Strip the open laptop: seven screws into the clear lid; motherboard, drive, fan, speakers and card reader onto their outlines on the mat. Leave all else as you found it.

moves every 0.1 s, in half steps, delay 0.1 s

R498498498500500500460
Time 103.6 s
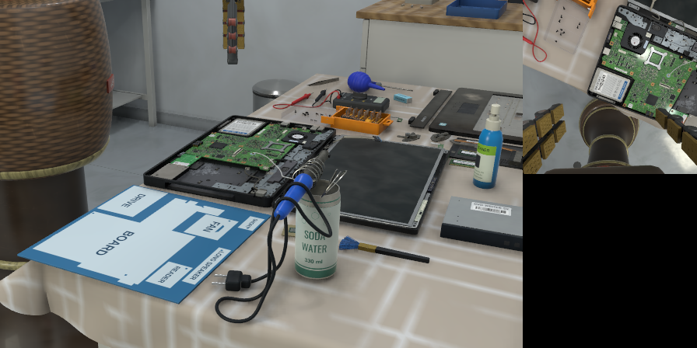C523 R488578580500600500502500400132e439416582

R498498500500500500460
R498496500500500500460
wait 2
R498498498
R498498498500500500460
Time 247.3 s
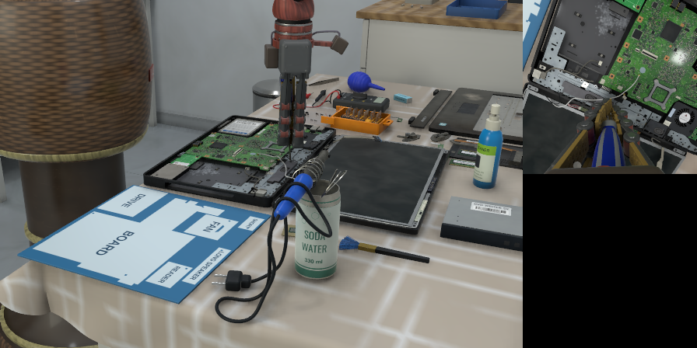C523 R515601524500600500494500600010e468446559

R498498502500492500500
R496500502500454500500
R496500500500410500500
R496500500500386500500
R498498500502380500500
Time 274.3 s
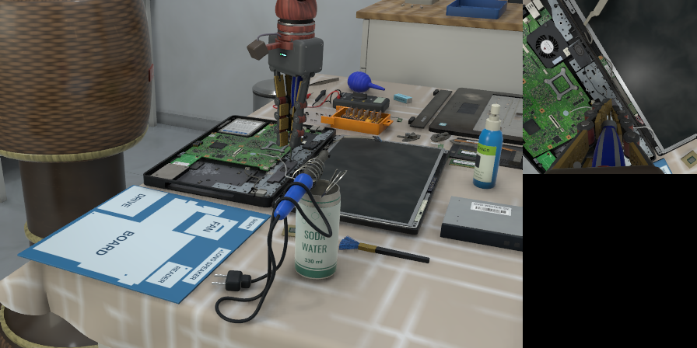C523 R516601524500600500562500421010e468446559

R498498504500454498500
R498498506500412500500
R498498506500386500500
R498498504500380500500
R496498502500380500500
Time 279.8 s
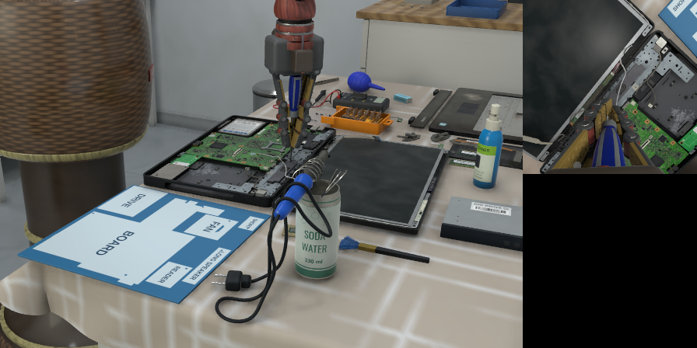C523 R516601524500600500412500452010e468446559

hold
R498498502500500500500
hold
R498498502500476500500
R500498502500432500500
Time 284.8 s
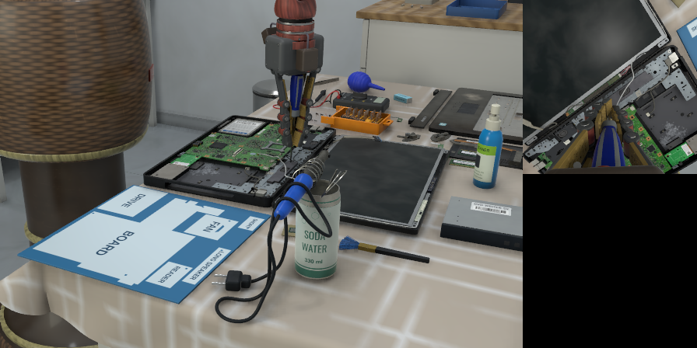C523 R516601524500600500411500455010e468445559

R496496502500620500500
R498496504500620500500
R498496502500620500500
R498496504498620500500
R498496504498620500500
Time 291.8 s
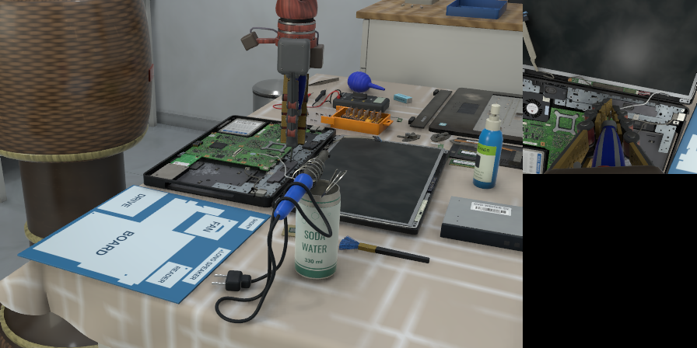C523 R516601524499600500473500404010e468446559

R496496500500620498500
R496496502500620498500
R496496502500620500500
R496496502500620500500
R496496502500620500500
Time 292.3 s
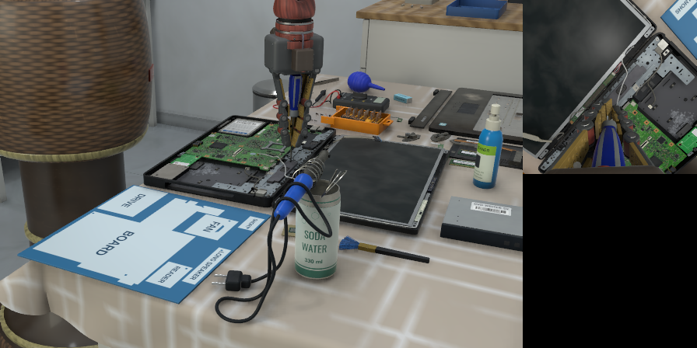C523 R516601524500600500403500475010e467445559

R496496502500620500500
R498496504500620500500
R498496504498618500500
R498496504498618500500
R498496504500620500500
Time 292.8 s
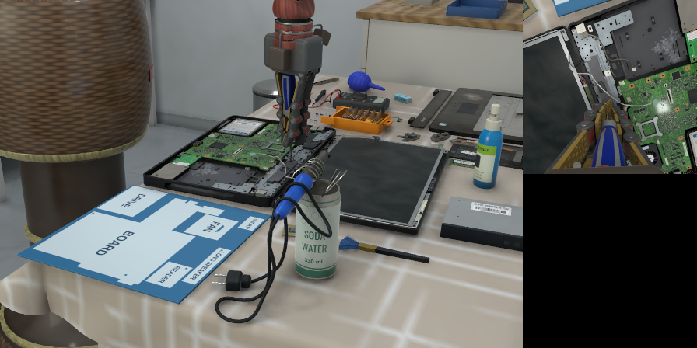C523 R516601524500600500430500571010e467445559

R498498504500614500500
R498498502500574500500
R498498502
R498498502500506500500
R498500502500494500500
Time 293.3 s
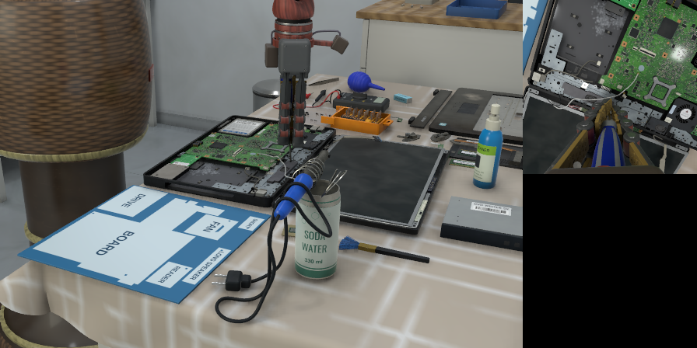C523 R515601524500600500496500600010e467445559

R498500502500454500500
R498498502500410500500
R498498500500384500500
R498498500500380500500
R498498500500380500500
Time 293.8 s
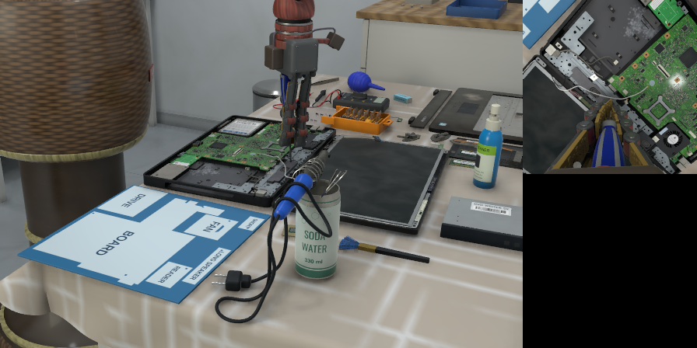C523 R516601524500600500440500580010e467446559

R498498500500380500500
R498498500500380500500
R500498500500380500500
R500498502502380500500
R500498502502388500500
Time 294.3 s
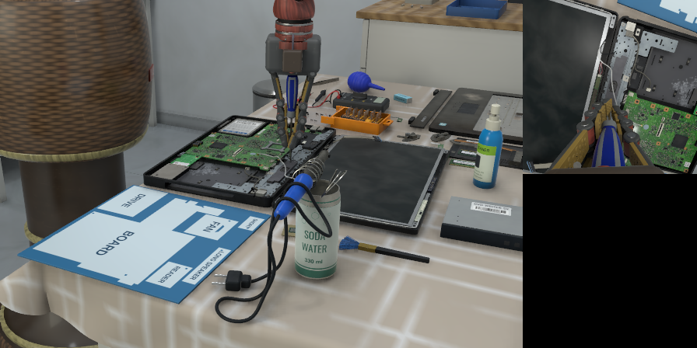C523 R516601523500600499400500498010e467446559

R500498502500426500500
Re515500489
hold
R498498502
hold
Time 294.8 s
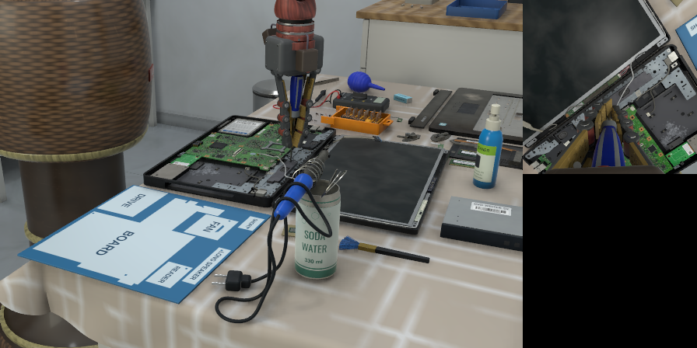C523 R516601524500600500415500447010e468445558

R498498502500500500500
hold
R498498502500496500500
R498498502500460498500
R500498502500414498500
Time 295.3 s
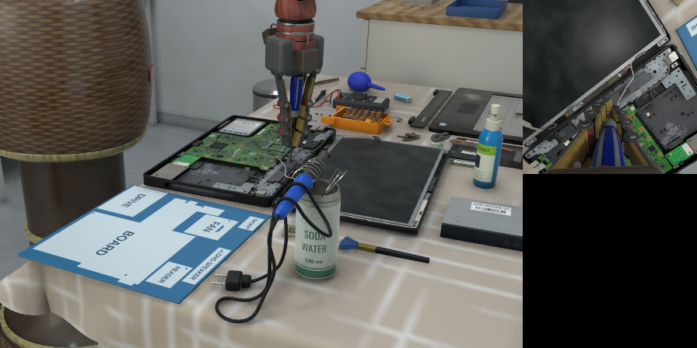C523 R516601524500600500416499446010e468445558

R500498502500388500500
R502498502500380500500
R502498502500380500500
R500498502500380500500
R500498502500380498500
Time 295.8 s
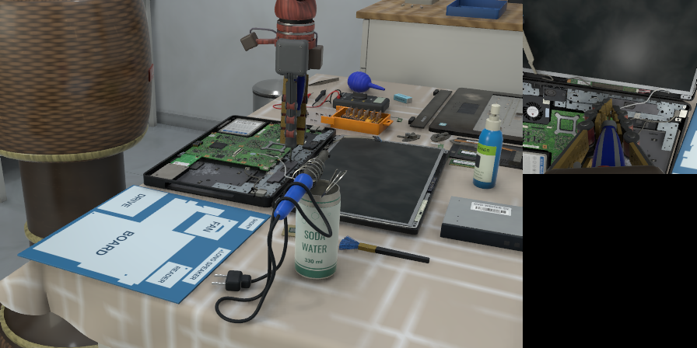C523 R516601524499600500500500400010e469445559

R500498502500384498500
R500498502500422498500
R500498502500466500500
hold
hold
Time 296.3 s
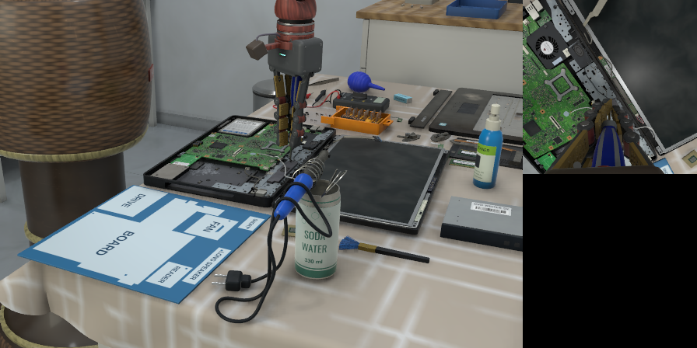C523 R516601524500600500561500421010e469445559

hold
hold
R498498502498454498500
R498498502500408498500
R498498502500382500500
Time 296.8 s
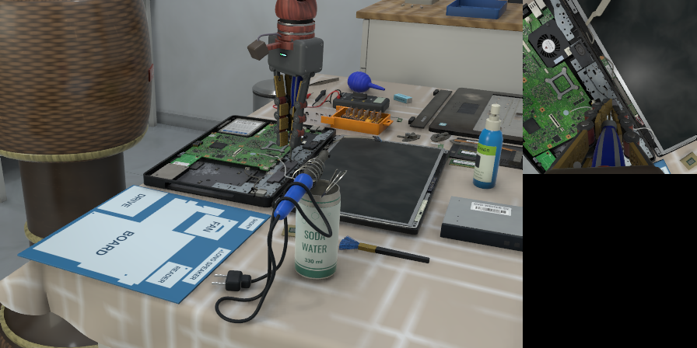C523 R516601524500600500576500435010e468445559

R498498502500380500500
R498498502500380498500
R498498502500388498500
R498498500500426498500
R500498500
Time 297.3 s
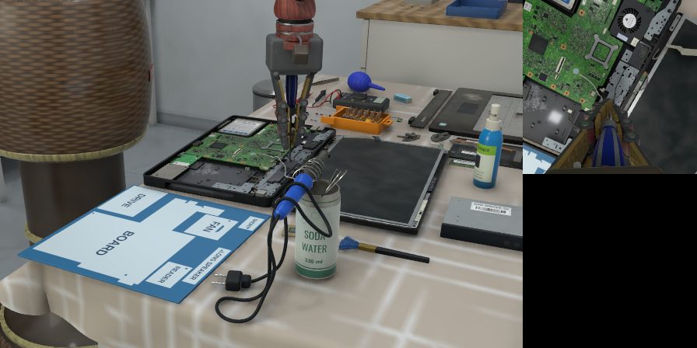C523 R516601525500600500598500521010e468445559

R500498500498494500500
hold
hold
hold
hold
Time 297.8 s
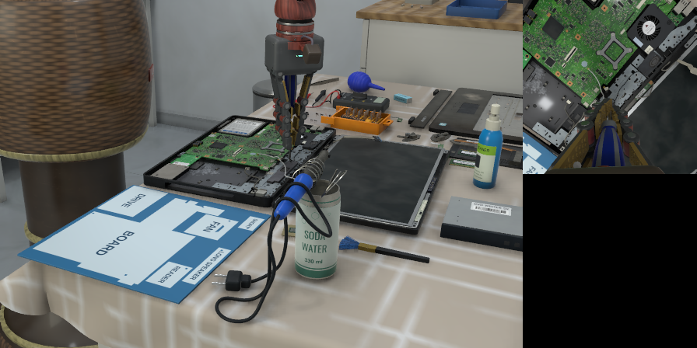C523 R516601525499600500594501534010e469445559

hold
hold
hold
hold
hold
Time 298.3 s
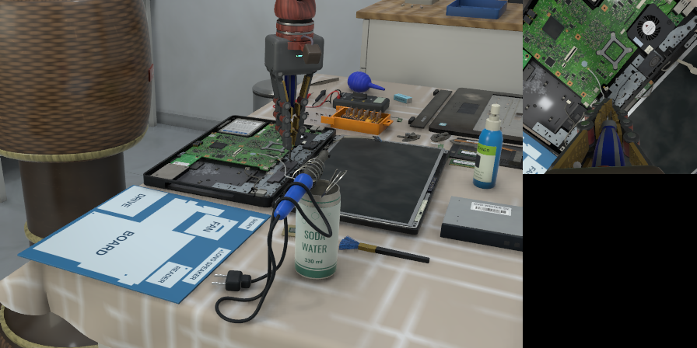C523 R516601525499600500594501534010e468445559

R500496500
R500494500500508498500
R500492500500544498500
R500494500500584500500
R500494500498606500500
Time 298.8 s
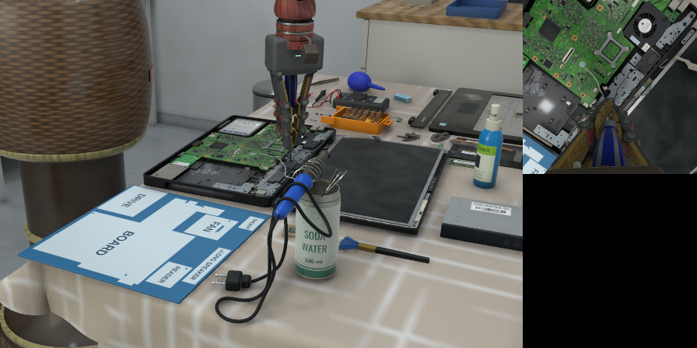C523 R516601524500600500599500516010e468445559

R500496500498610500500
R500496502500610500500
R500496500500610500500
R500496500500610500500
R498496500500610500500
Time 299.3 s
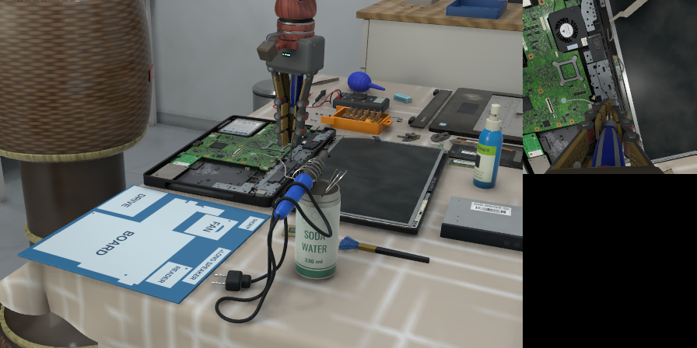C523 R516601524500600500576500435010e468445559

R498496500500610500500
R498496500500610500500
R498496500498610500500
R496496500498610500500
R496496500500612500500
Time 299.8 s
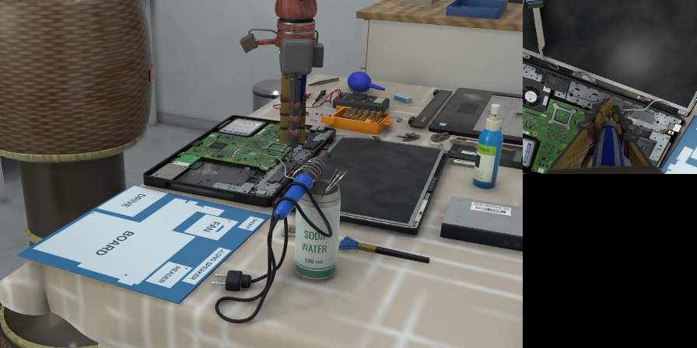C523 R516601524500600500481500402010e468445559

R496496500500612500500
R496496502500610500500
R496496502500610500500
R496496502500610500500
R496496502500610500500
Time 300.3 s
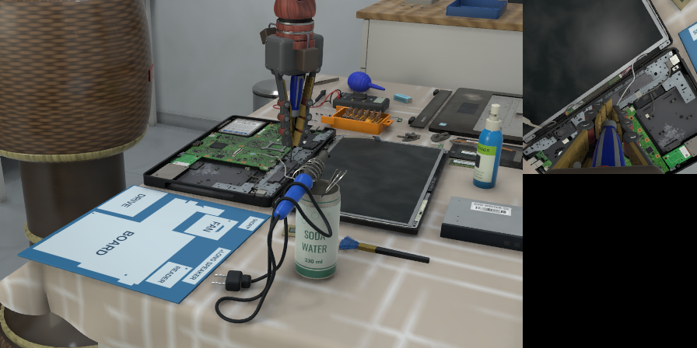C523 R516601523500600500408500460010e468445558

R498496502500610500500
R498496504498612500500
R498496504498612500500
R496496504500610500500
R498496502500610500500
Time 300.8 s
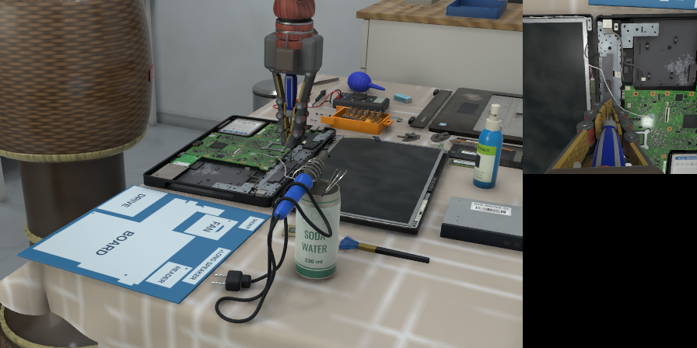C523 R516601524500600500411500545010e468445559

R498496502500610500500
R498498504498610500500
R498498504498604500500
R498498504500568500500
R500498502500528500500
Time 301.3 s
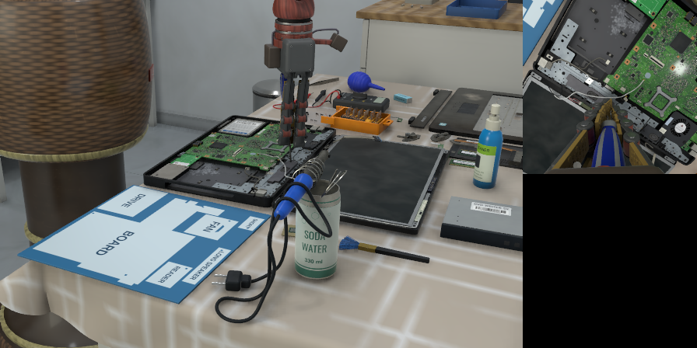C523 R515601524500600500492500600010e468445559

R498500502
R498500502500492500500
R496498502500454500500
R496498500500410500500
R498498500500384500500
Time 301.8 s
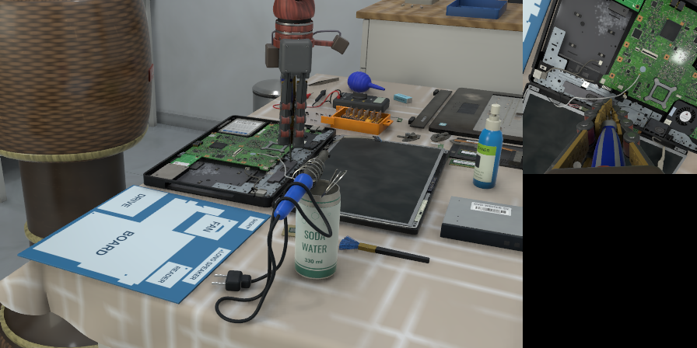C523 R515601524500600500477500597010e468445559

R498498500500380500500
R498498500500382500500
R498498500502380500500
R500498500502380500500
R500498500500380500500
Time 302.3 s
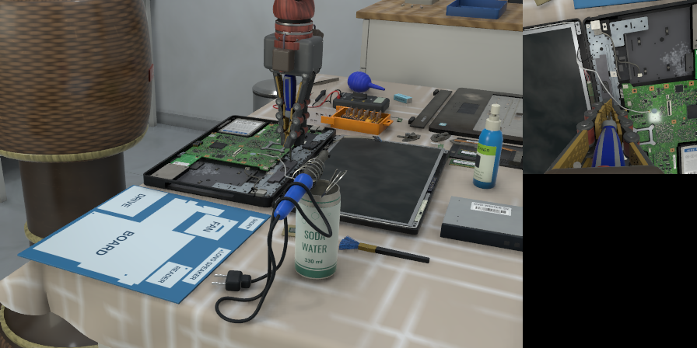C523 R515601524500600500404500529010e468446558

R500498502500380498500
R500498504500388500500
R500498502500426500500
hold
R498498502
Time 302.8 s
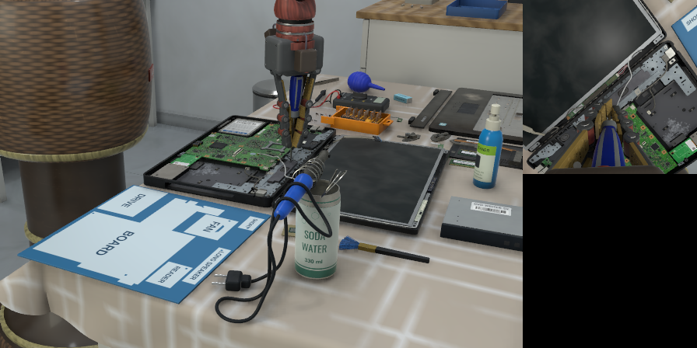C523 R516601523500600499414499449010e468446559

hold
hold
hold
hold
R498498502500454500500
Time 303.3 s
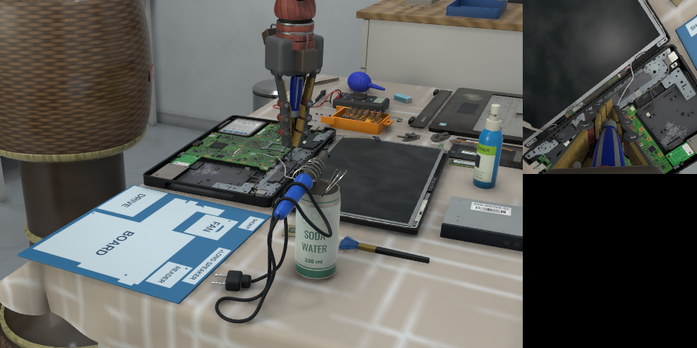C523 R516601523500600500415500447010e468445559

R500498502500408500500
R500498502500382500500
R500498504502380500500
R500498504502380500500
R500498504500380500500
